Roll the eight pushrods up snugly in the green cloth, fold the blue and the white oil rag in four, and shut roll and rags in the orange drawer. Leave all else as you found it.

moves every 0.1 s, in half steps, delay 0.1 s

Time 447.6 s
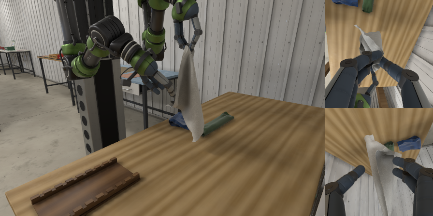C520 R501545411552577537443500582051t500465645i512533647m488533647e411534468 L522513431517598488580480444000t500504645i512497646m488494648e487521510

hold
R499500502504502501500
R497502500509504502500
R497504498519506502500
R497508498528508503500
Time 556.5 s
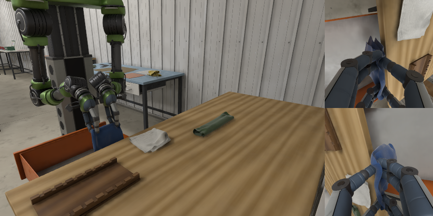C520 R430596443532587462443550566000t500488645i512505647m488504647e335580523 L448595458528587458548450428000t500508644i512498646m488496647e425581576

R504540495 L504540495
R502538497497500498500 L503538500497500498500
R501534498 L503534500
R500530500 L502532501
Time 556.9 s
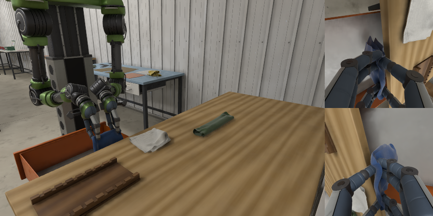C520 R431602442533586461444552565000t500488645i512505647m488504647e333580524 L448601457529586457548448429000t500508644i512498646m488496647e425581578

R500526500498500499500 L503526500497500500500
R501522498 L502522501
R501516498 L502516501
R500510500 L500510500
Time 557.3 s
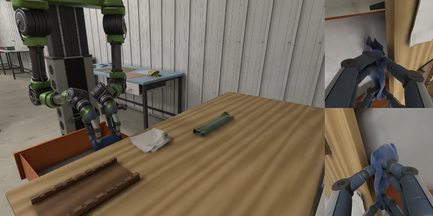C520 R431607441534585460444553564000t500488645i512505647m488504647e332580525 L448607457529585456547447429000t500508644i512498646m488496647e425581579

hold
R499502502
hold
L500498503
